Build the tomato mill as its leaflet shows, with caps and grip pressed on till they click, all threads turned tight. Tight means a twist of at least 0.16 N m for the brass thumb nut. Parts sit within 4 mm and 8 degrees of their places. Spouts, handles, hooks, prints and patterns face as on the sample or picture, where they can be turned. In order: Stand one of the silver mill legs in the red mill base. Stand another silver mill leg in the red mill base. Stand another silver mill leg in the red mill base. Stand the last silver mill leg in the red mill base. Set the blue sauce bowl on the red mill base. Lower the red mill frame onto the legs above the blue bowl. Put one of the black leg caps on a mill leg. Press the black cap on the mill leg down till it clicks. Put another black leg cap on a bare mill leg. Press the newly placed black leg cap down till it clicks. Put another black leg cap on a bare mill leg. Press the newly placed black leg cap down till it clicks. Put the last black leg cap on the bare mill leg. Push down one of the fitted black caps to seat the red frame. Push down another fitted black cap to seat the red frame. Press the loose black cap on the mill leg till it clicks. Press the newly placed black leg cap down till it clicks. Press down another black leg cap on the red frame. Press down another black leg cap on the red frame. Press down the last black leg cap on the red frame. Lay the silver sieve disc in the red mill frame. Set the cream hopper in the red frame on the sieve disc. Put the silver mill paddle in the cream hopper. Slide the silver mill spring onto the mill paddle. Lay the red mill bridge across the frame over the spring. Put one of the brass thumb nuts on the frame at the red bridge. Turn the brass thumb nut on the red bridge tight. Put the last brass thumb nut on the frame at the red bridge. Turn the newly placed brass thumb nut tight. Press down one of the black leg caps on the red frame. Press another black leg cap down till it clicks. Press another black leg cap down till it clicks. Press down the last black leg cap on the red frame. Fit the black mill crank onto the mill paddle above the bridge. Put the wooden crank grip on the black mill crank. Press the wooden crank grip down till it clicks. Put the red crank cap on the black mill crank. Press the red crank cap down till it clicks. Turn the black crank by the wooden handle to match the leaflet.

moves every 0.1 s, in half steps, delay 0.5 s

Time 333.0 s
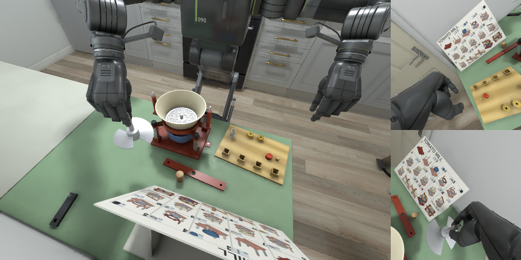C550 R461578325500600498507498400001t515534624i517555626m506545562r490543556l478542551e417537417 L585583338500600500533500594014t515474624i515433626m506456574r490460566l478461560e650542416

R563542578501490498500
R548560559501490498500
R528560535
R513548517
R503526507
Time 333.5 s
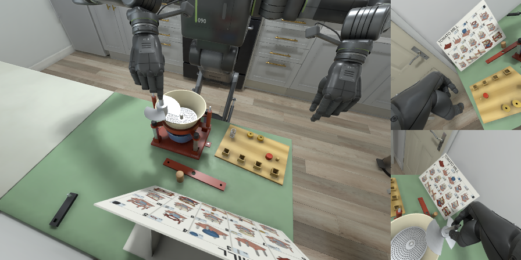C550 R479574346501600497515497401001t515534624i517555626m506545562r490543556l478542551e413533421 L585583339500600500533500594014t515474624i515433626m506456574r490460566l478461560e650543416

hold
hold
hold
R499498502499496502500
R497500501499492502500e499494502
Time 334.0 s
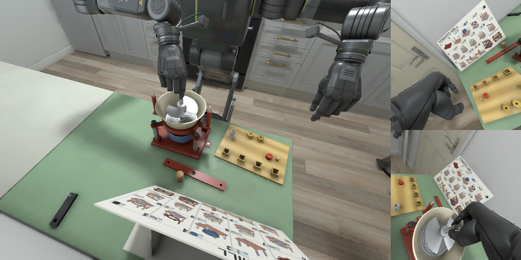C550 R490587358502600497521497402002t517533624i517555626m506545562r490543556l478542551e413540421 L585583339500600500533500594014t515474624i515433626m506456574r490460566l478461560e650543416

R497504501499486502500e495498504
R497506501498484503500
R498510503498486503500
R499510502499490502500
R498512503
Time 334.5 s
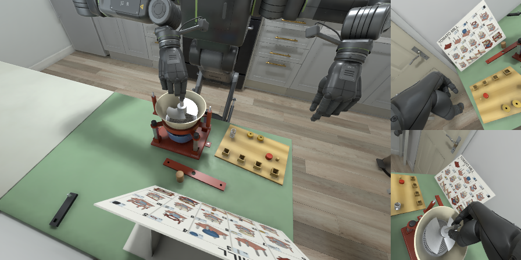C550 R490588358502600497522497402002t517533624i517555626m506545562r490543556l478542551e413541421 L585583339500600500533500594014t515474624i515433626m506456574r490460566l478461560e650543416

R499512502t502523491
hold
R499502502
hold
hold
